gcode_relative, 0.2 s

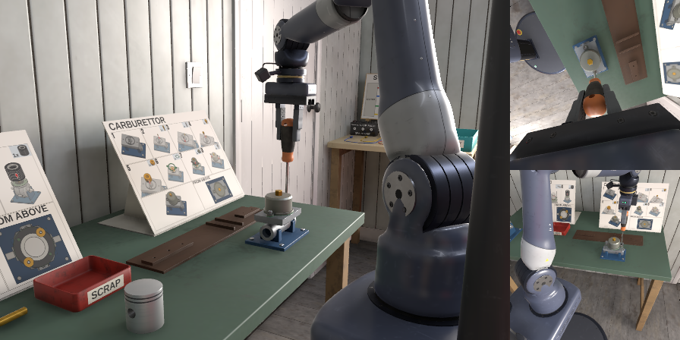R 463 -200 239, 1 2 -100, 100 9 1, 31. Base. Camera -160 664 382, 63 -75 -21, -77 -64 0

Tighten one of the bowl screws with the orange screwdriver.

G91 G1 X-0.8 Y0.5 Z0.0 A0.0 B-0.1 C-22.6 S21.8
